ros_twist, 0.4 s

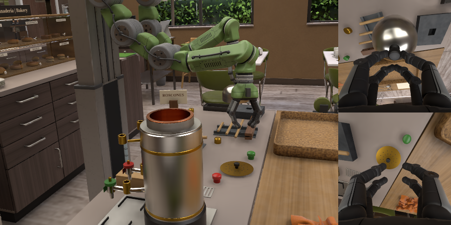R 617 -214 908, 3 -13 -99, 91 42 -3, 34, tips 19 -25 147, 18 25 146, -18 25 146, -18 -25 146. L 520 219 980, 20 -3 -98, 19 98 1, 21, tips 18 18 146, 18 -19 146, -18 -5 146, -18 5 146. Base. Camera 814 -1413 1331, -36 88 -29, 93 36 -5

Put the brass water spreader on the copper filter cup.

right_twist: {linear: {x: -0.031, y: -0.105, z: -0.185}, angular: {x: -0.12, y: -0.07, z: -0.68}}
right_gripper: {position: 0.034}
right_thumb: {thumb_x: 0.000, thumb_y: 0.000, thumb_z: 0.000}
right_index: {index_x: 0.000, index_y: 0.000, index_z: 0.000}
right_middle: {middle_x: 0.000, middle_y: 0.000, middle_z: 0.000}
right_ring: {ring_x: 0.000, ring_y: 0.000, ring_z: 0.000}
left_twist: {linear: {x: 0.064, y: -0.047, z: 0.038}, angular: {x: -0.01, y: 0.01, z: -0.10}}
left_gripper: {position: 0.006}
left_thumb: {thumb_x: 0.000, thumb_y: 0.000, thumb_z: 0.000}
left_index: {index_x: 0.000, index_y: 0.000, index_z: 0.000}
left_middle: {middle_x: 0.000, middle_y: 0.000, middle_z: 0.000}
left_ring: {ring_x: 0.000, ring_y: 0.000, ring_z: 0.000}
cmd_vel: {linear: {x: 0.000, y: 0.000}, angular: {z: 0.000}}
